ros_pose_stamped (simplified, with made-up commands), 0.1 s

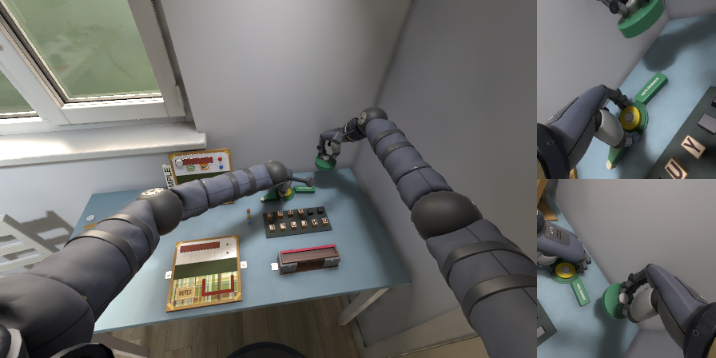R 749 -98 141, 0 0 -100, 73 68 0, 13, tips 15 29 124, 24 57 125, 6 56 125, -11 43 56, -22 42 51. L 674 35 21, 1 0 -100, -99 12 -1, 55, tips 15 -12 124, 24 -81 125, 6 -84 125, -10 -41 63, -22 -39 58. Camera 129 12 668, 67 10 -73, 15 -99 0
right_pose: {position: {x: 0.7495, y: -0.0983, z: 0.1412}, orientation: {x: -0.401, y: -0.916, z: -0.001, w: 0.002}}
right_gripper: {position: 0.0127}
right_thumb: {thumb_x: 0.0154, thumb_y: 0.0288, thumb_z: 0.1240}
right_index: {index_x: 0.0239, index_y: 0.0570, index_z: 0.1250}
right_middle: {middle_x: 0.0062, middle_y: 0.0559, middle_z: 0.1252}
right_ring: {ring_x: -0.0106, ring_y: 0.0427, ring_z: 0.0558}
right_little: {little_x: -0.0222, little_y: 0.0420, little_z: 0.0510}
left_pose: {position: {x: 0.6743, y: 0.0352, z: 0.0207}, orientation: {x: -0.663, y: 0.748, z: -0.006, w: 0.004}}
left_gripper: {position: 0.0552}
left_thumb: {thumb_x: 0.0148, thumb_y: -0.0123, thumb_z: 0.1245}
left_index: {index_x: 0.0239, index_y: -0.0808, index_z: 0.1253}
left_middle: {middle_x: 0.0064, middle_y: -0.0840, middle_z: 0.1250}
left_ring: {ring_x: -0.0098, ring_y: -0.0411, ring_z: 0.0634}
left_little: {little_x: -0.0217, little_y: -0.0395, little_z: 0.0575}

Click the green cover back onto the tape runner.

right_pose: {position: {x: 0.7496, y: -0.0984, z: 0.1412}, orientation: {x: -0.401, y: -0.916, z: -0.001, w: 0.002}}
right_gripper: {position: 0.0001}
right_thumb: {thumb_x: 0.0168, thumb_y: 0.0488, thumb_z: 0.1177}
right_index: {index_x: 0.0215, index_y: 0.0468, index_z: 0.1210}
right_middle: {middle_x: 0.0055, middle_y: 0.0476, middle_z: 0.1210}
right_ring: {ring_x: -0.0108, ring_y: 0.0429, ring_z: 0.0554}
right_little: {little_x: -0.0218, little_y: 0.0420, little_z: 0.0511}
left_pose: {position: {x: 0.6745, y: 0.0351, z: 0.0209}, orientation: {x: -0.663, y: 0.748, z: -0.006, w: 0.004}}
left_gripper: {position: 0.0545}
left_thumb: {thumb_x: 0.0148, thumb_y: -0.0121, thumb_z: 0.1244}
left_index: {index_x: 0.0238, index_y: -0.0807, index_z: 0.1253}
left_middle: {middle_x: 0.0063, middle_y: -0.0818, middle_z: 0.1250}
left_ring: {ring_x: -0.0098, ring_y: -0.0410, ring_z: 0.0653}
left_little: {little_x: -0.0214, little_y: -0.0393, little_z: 0.0594}
